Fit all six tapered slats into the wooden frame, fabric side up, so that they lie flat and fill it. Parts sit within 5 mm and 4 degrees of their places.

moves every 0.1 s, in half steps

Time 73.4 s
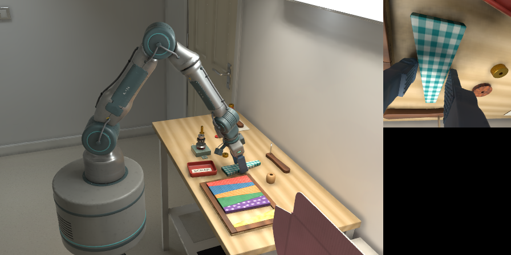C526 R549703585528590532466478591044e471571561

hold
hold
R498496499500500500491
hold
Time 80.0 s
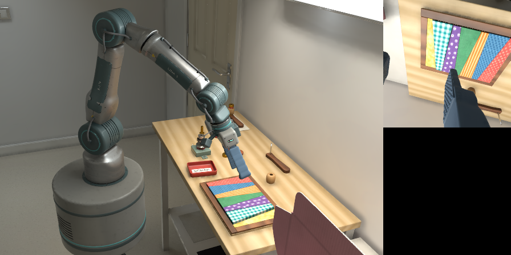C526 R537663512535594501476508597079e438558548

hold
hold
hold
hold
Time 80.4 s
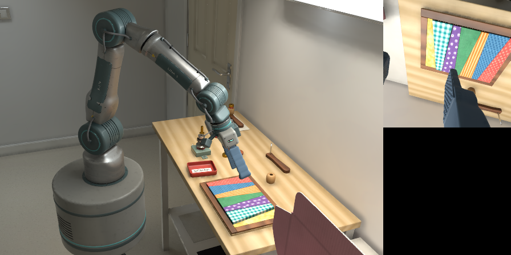C526 R537663512535594501476508597079e438558548

done
